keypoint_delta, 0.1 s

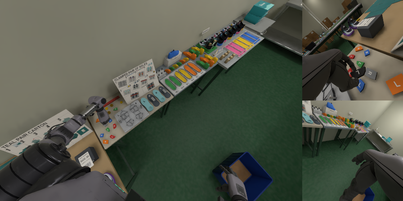R 389 698 -144, 0 100 0, 53 0 85, 96, tips 15 -12 123, 26 105 124, 5 106 125, -16 106 122, -40 102 103. L -402 884 233, 0 100 1, -37 -1 93, 11, tips 15 -28 123, 22 -64 124, 5 -44 68, -11 -41 60, -27 -38 55. Base. Head 32 64. Camera 957, 0 90 44, 100 0 0

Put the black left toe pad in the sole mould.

R500500500 L540493530499500492501500503t500499500i500501500m500500500r500500501l500500500 B500500500
